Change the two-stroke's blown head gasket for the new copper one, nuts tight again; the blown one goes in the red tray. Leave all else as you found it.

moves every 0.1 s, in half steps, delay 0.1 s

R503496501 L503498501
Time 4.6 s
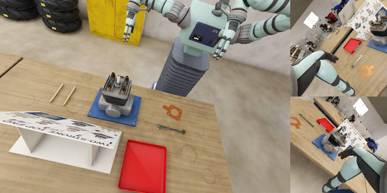C553 R501602426500600500474500403080t513490603i520589604m505590605e504577520 L595569374500600500526500597081t513510603i518411604m503410605e677523395

hold
Ri501500500
Rm501500500 L503496503
Ri502500500m502500500
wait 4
R503494503i500499500 L504498500
R503484503t500506501i500491501m500494500 L515498500
R503472501t500511501i500487501m500488500 L530496500
R503448501t500508501i500493501m500488500 L554496498
R505426502t500505500i500495500m500495500 L575498496
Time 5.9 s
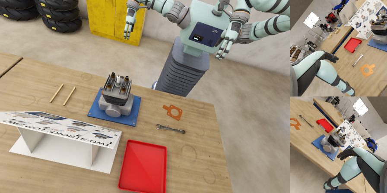C553 R501596426500600500474500403067t513499605i520578606m505579605e503575519 L601569373500600500526500597081t513510603i518411604m503410605e684523395

R505418502t500503500i500501500 L585498495
R504420500t500509501i500496500m500497500 L590496495
R503440501t500502500i500499500m500498500 L588496496
R501464502t500507500i500497500m500496500 L587498494
R501482502t501517499i500492500m500491499 L587498494
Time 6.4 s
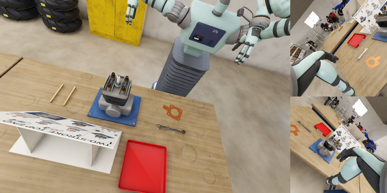C553 R501579426500600500475500403059t513504605i520575606m505576605e502570514 L623569372499600500526500597081t513510603i518411604m503410605e702525397

Rt500501500i500499500m500498500 L587496494
R503496503t500494500i500503500m500502500 L588496496
L588496496
Rm500503500 L587496494
L587498494
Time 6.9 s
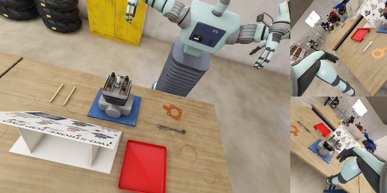C553 R501578426500600500474500403058t513504605i520576606m505575605e502569513 L649569370500600500526500597081t513510603i518411604m503410605e729534406

L587498494
L588498496
L588498496
L587496494
L583496494
